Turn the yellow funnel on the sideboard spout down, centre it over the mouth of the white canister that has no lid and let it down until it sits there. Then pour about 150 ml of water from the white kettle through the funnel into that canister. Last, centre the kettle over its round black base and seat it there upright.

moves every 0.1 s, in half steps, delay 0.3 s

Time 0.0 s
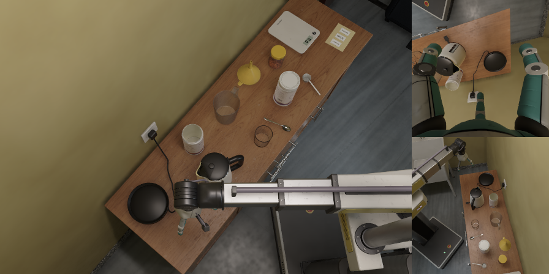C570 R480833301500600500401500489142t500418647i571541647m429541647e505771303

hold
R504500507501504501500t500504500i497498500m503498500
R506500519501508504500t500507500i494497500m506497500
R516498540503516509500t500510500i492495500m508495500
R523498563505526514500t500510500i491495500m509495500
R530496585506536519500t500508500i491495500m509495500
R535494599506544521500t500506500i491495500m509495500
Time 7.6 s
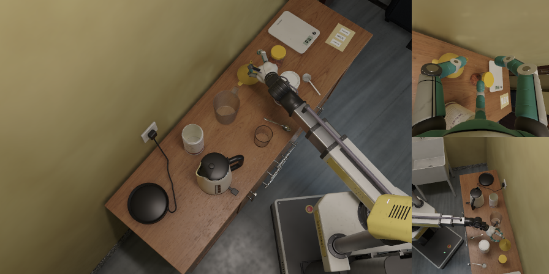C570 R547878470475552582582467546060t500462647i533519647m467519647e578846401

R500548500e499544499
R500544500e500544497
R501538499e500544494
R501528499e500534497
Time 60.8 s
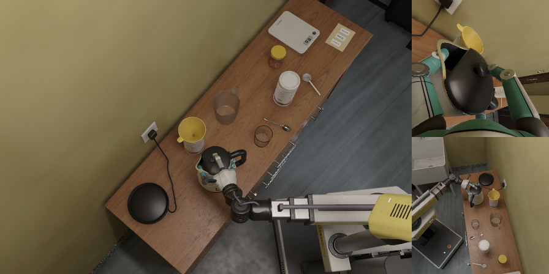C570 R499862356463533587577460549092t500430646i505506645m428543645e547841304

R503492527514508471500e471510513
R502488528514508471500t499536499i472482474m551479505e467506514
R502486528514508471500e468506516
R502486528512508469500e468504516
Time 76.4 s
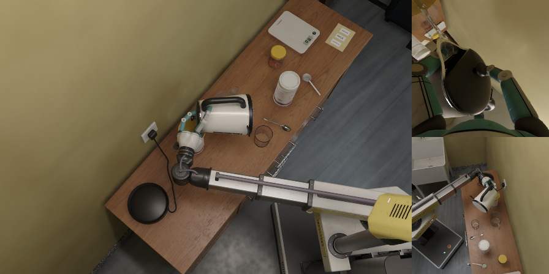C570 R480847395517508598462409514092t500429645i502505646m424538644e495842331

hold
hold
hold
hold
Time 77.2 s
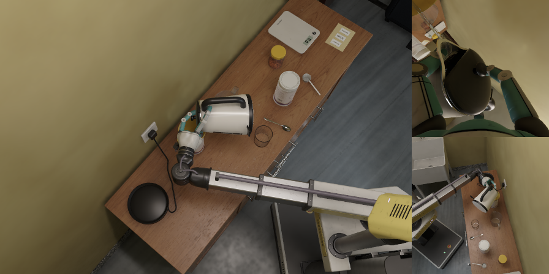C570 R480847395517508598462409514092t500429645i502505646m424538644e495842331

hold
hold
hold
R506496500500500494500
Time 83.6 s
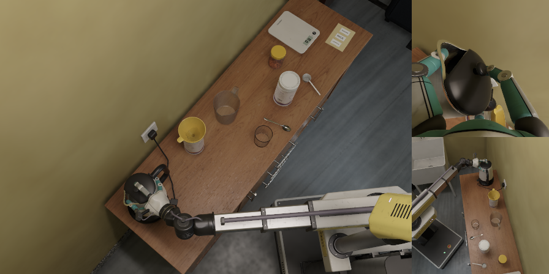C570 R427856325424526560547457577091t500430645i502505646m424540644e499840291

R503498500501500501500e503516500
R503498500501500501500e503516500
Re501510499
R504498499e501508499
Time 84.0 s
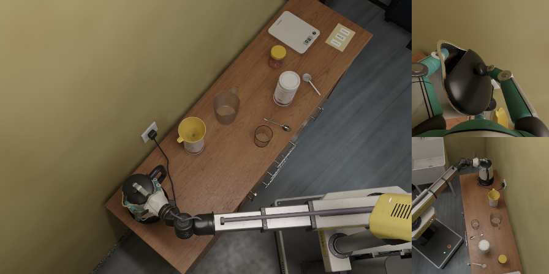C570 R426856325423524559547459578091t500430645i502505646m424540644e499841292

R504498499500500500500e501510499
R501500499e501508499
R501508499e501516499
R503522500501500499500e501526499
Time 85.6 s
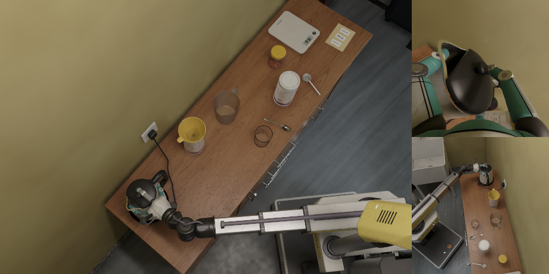C570 R426875324422522559547459578091t500431645i504506647m427543644e499862291

Rm551461502
hold
hold
Ri465478464m551460501
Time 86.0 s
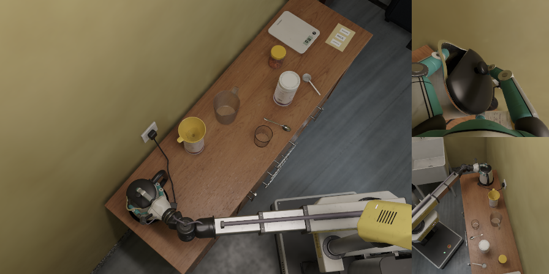C570 R426875324422522559547459578091t500431645i504506647m427542644e499862291

R500498500
hold
Ri465479464m551459501
R501500501500500500500
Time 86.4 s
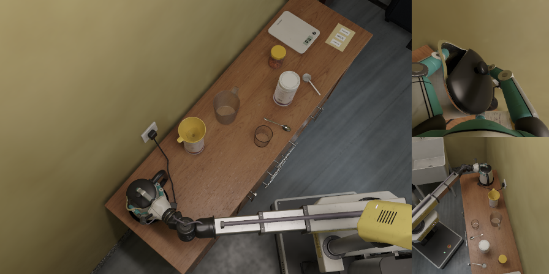C570 R426875324422523559547459578091t500431645i503506647m427542644e499861291

hold
hold
hold
R501496499501500499500
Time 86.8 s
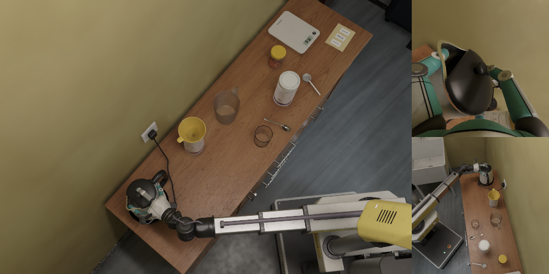C570 R426875324422523559547458578091t500431645i502506646m425541644e499861291

hold
hold
hold
R501496499501500499500
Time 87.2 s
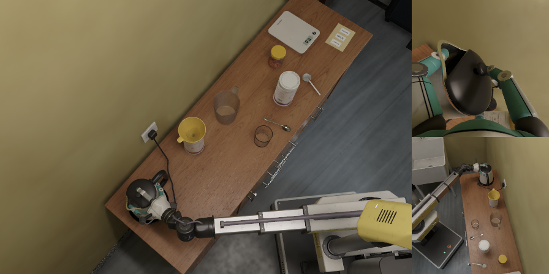C570 R426875324423523559546457578092t500431645i501506646m423540643e499860291

hold
R503496500
hold
Rm558463503
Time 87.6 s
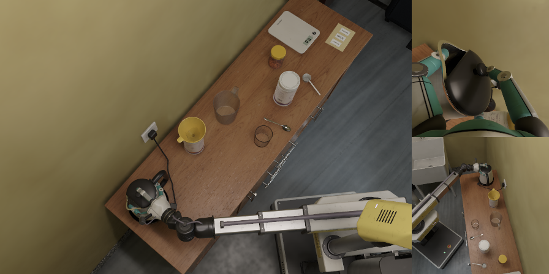C570 R426874324423522559546456577092t500431645i500506646m422538642e499860291

hold
Ri470479466m559465503
hold
R501504499499500501500t500538499i472480470m551470505
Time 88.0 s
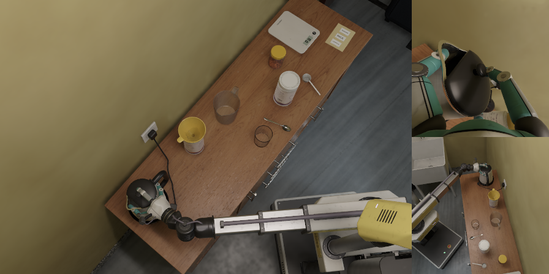C570 R426874324423523559546456577093t500431645i499506645m421538642e499860291

Rt500518502i485490489m524485508
R501502501t500499500i499500500m499499500
Ri499500499m498499499
Ri499500499m498499499
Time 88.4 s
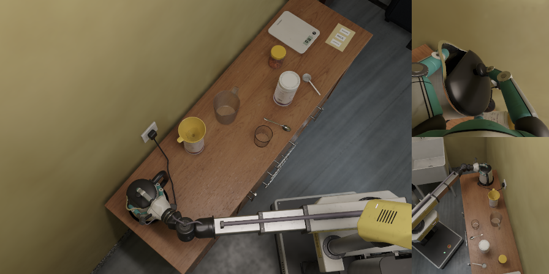C570 R426874324422522559546457578092t500431645i500506646m422539642e499860291

Rt500501500i500501499m499500499
Rt500501500i500501499m499501499
Rt500499500i505503499m495504495
Rt500500502i515506500m492509493
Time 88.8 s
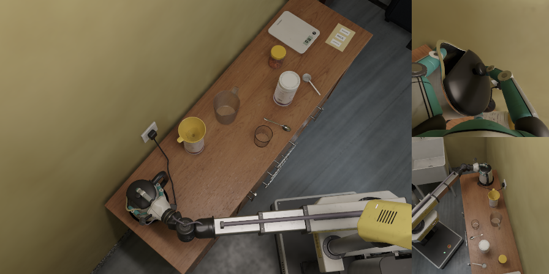C570 R426874324422522559546457577097t500427644i502507646m419539641e499861291

Rt500499503i520507501m490511492
Ri520507501m493509494
Rt500503502i516506501m497505497
Ri512506500m500502499
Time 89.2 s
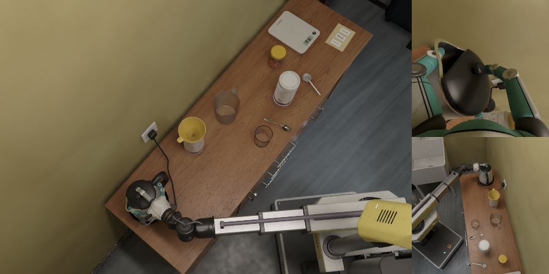C570 R426874324422522559546457578110t500423645i510510645m413545636e499861291

Ri511506500m502500501
Rt500501500i512506500m501500500
Rt500497500i515508500m497503497
Rt500495500i517510500m494504495
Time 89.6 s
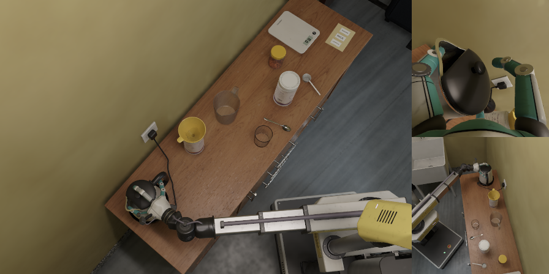C570 R426875324422523559546457578128t500424646i531519646m410552632e499861291

Rt500493499i519511500m494503496
Rt500491497i519511500m496502497
Rt500490495i519511500
Rt500489493i519511496
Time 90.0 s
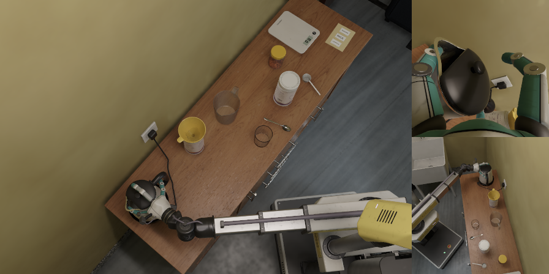C570 R426875325422523559546457577142t500418646i551529647m406554630e499861291

Rt500489493i517510493
Rt500495496
Rt500499499
Rt500502501
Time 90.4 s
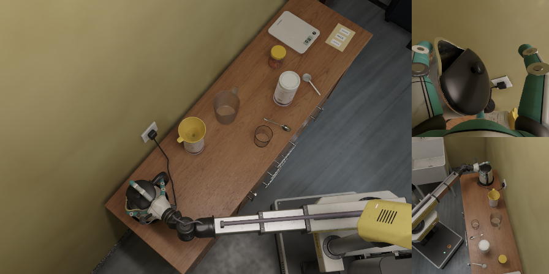C570 R426875325422523559546457577142t500406640i572542645m404555629e499861291

Rt500503502
Rt500503502
Rt500503502
hold
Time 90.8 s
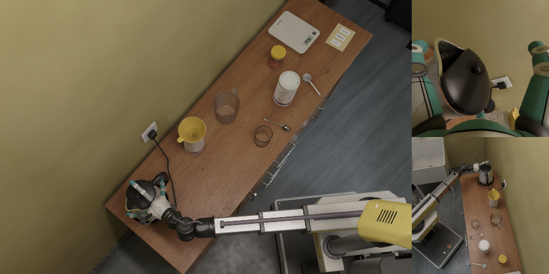C570 R426875324422523559546457578142t500404638i580546640m404555629e499861291

hold
hold
hold
Rt500499499i501500499m501500500
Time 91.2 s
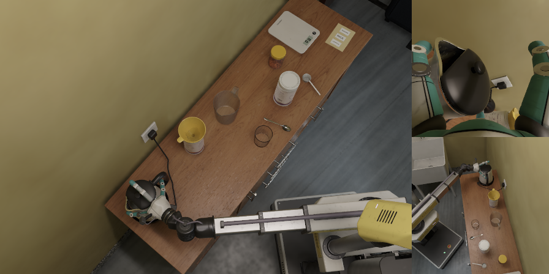C570 R426875324422523559546457578142t500407640i580547640m404555629e499861291

R501500499499500501500m504498503
R503500500496500501500m507496505
R503500500496502501500m508495506
Rm510494507
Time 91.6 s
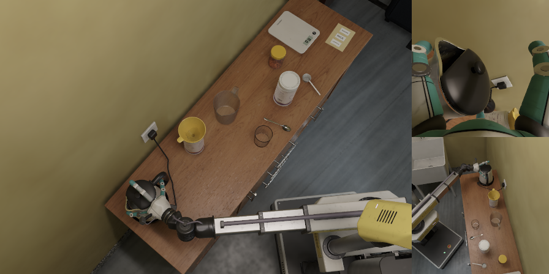C570 R426875324422523559546457578142t500407639i581546640m407554630e499861291

Rt500502501i496498502m502499501
Rt500499500i500501500m501500501
Rt500499500i501501499m503498502
Rt500503502i495497503m507496505
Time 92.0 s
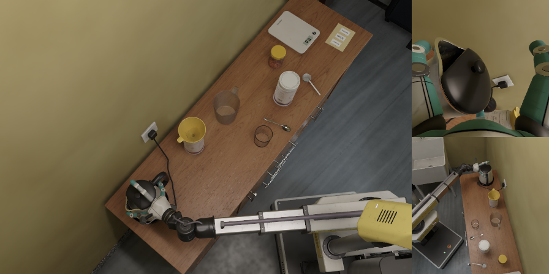C570 R427875324423523559547459578142t500406639i581546640m416549637e499861291

Rt500501500i501500499m503498502
Rt500499500i502501499
Rt500498499
hold
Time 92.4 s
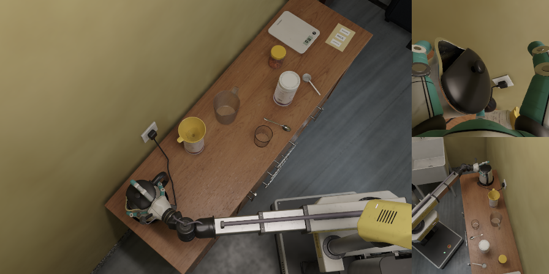C570 R427875324423523559547459578142t500408640i578545641m420546639e499861291

hold
R501498501
R501498501499500501500
R509498497
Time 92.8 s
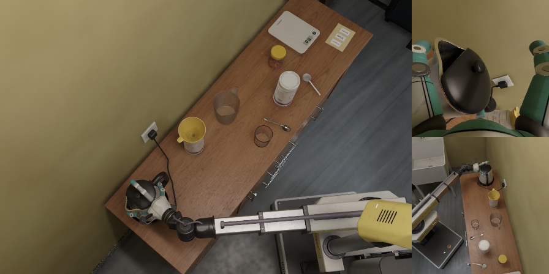C570 R427875324423523559547459578142t500406639i581547639m419547639e499861291

R517500489
R529498478501500501500
R536494472503500503500
R544492465
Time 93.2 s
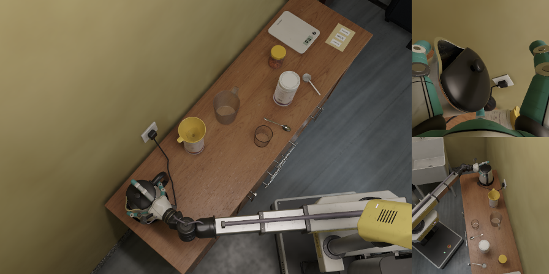C570 R428874324423523559548460578142t500406639i581547639m419547639e501860291

R551490461504500504500
R555488459504500504500
R555486457505500506500
R551486461504500507500
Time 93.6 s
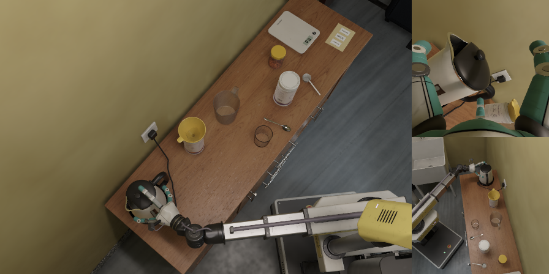C570 R438873317422521559548459577142t500406639i581547639m419547639e510860284

R545488466504500507500
R538490473504500504500
R531490477503500503500
R522490482501500501500
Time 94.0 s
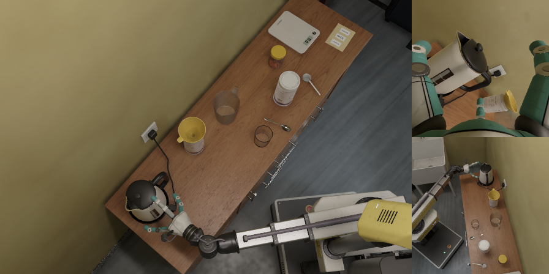C570 R448870308421515560550459576142t500406639i581547639m419547639e521860277

R515494489501500501500
R506498495
hold
hold
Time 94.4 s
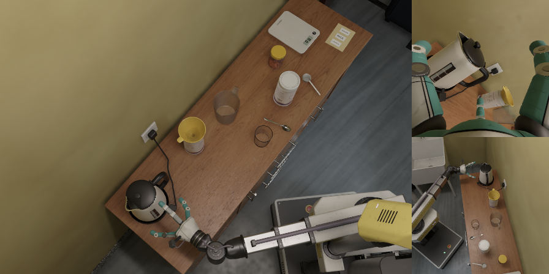C570 R453868304421513560551459576142t500406639i581547639m419547639e526860274

hold
hold
hold
hold
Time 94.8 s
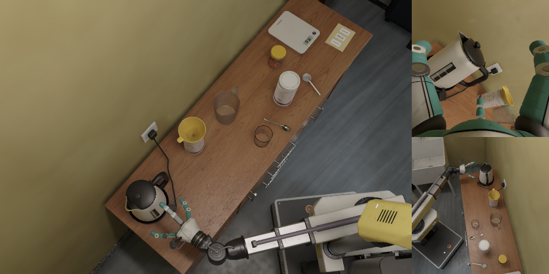C570 R454868304421513560551459576142t500406639i581547639m419547639e526860274

hold
hold
hold
R500500500
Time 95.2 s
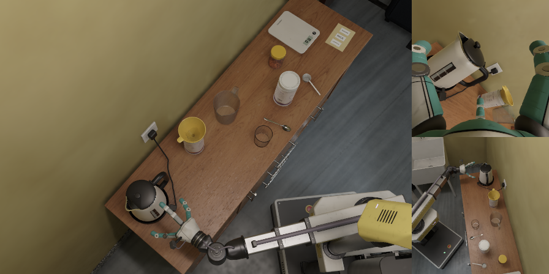C570 R454868304421513560551459576142t500406639i581547639m419547639e526860274

hold
hold
hold
hold
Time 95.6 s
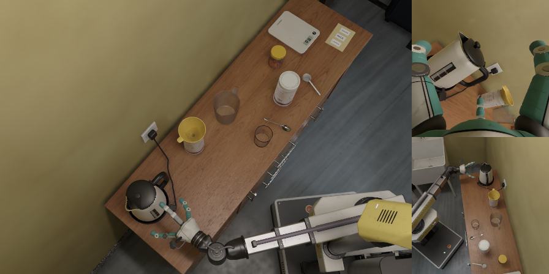C570 R454868304421513560551459576142t500406639i581547639m419547639e526860274

hold
hold
hold
hold
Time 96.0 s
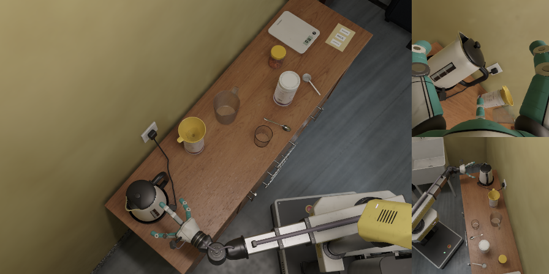C570 R454868304421513560551459576142t500406639i581547639m419547639e526860274

hold
hold
hold
hold
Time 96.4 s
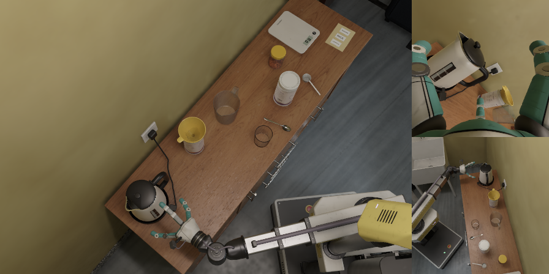C570 R454868304421513560551459576142t500406639i581547639m419547639e526860274

done
